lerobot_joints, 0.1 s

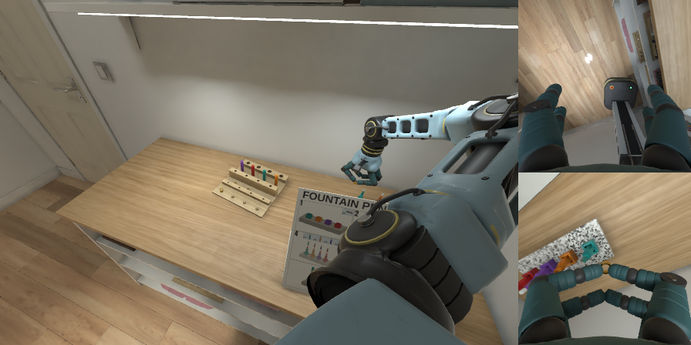R joints 38 116 -76 84 -64 59 145, 217 -684 132, 0 -4 -100, 100 -2 0, 5, tips 19 -9 109, 19 12 109, -19 7 108, -19 -7 108. L joints 116 42 -101 86 -71 98 -47, 508 212 341, 0 0 -100, 0 -100 0, 112, tips 19 66 131, 19 -66 131, -19 -66 131, -19 66 131. Torso joints 726. Base. Head -46 41. Camera 111 -63 634, 52 -54 -66, -72 -70 0
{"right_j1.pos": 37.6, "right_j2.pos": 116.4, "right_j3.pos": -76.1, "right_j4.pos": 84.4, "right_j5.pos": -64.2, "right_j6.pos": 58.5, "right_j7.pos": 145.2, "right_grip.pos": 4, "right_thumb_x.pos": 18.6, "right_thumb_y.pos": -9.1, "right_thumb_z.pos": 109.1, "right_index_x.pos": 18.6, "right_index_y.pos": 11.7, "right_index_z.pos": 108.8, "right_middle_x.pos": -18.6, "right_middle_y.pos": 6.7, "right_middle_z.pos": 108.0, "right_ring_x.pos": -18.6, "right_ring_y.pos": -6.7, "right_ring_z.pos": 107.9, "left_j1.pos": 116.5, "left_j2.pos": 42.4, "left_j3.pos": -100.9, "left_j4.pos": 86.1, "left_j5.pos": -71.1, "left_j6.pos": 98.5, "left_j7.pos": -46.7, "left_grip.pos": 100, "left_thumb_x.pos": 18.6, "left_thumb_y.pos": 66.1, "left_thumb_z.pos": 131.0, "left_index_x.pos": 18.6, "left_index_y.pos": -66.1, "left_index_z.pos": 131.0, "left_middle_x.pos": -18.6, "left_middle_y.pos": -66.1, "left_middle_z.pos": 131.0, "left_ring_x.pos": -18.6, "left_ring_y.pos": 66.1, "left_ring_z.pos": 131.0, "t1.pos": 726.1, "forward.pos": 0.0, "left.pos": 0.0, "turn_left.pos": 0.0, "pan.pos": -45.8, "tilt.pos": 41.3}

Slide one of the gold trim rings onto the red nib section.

{"right_j1.pos": 42.2, "right_j2.pos": 120.0, "right_j3.pos": -81.6, "right_j4.pos": 83.5, "right_j5.pos": -61.8, "right_j6.pos": 58.3, "right_j7.pos": 121.0, "right_grip.pos": 0, "right_thumb_x.pos": 18.6, "right_thumb_y.pos": -6.7, "right_thumb_z.pos": 107.7, "right_index_x.pos": 18.6, "right_index_y.pos": 8.3, "right_index_z.pos": 106.6, "right_middle_x.pos": -18.6, "right_middle_y.pos": 5.3, "right_middle_z.pos": 107.5, "right_ring_x.pos": -18.6, "right_ring_y.pos": -5.2, "right_ring_z.pos": 106.9, "left_j1.pos": 116.5, "left_j2.pos": 42.4, "left_j3.pos": -100.9, "left_j4.pos": 86.2, "left_j5.pos": -71.1, "left_j6.pos": 98.5, "left_j7.pos": -46.6, "left_grip.pos": 100, "left_thumb_x.pos": 18.6, "left_thumb_y.pos": 66.1, "left_thumb_z.pos": 131.0, "left_index_x.pos": 18.6, "left_index_y.pos": -66.1, "left_index_z.pos": 131.0, "left_middle_x.pos": -18.6, "left_middle_y.pos": -66.1, "left_middle_z.pos": 131.0, "left_ring_x.pos": -18.6, "left_ring_y.pos": 66.1, "left_ring_z.pos": 131.0, "t1.pos": 726.0, "forward.pos": 0.0, "left.pos": 0.0, "turn_left.pos": 0.0, "pan.pos": -45.7, "tilt.pos": 41.3}
